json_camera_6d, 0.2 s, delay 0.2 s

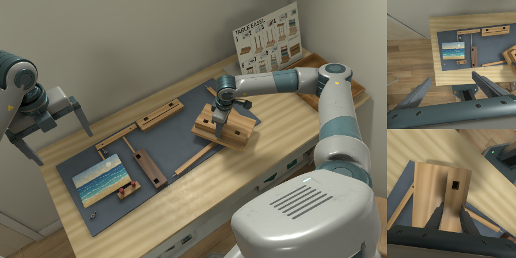R 116 5 1167, 1 57 82, -42 75 -51, 44. L -340 43 730, 1 57 82, 77 -52 36, 128. Base. Camera 1061, -1 -57 -82
{"right": {"position": [0.116, 0.005, 1.167], "rotation": [0.908, 0.343, -0.242, -0.419, 0.749, -0.513], "gripper": 0.044}, "left": {"position": [-0.340, 0.043, 0.730], "rotation": [-0.635, -0.633, 0.443, 0.773, -0.525, 0.357], "gripper": 0.128}, "base": [0.000, 0.000, 0.000]}

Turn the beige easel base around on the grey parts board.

{"right": {"position": [0.068, -0.001, 1.168], "rotation": [0.491, 0.719, -0.493, -0.871, 0.408, -0.272], "gripper": 0.034}, "left": {"position": [-0.340, 0.043, 0.730], "rotation": [-0.635, -0.634, 0.442, 0.773, -0.526, 0.356], "gripper": 0.128}, "base": [0.000, 0.000, 0.000]}
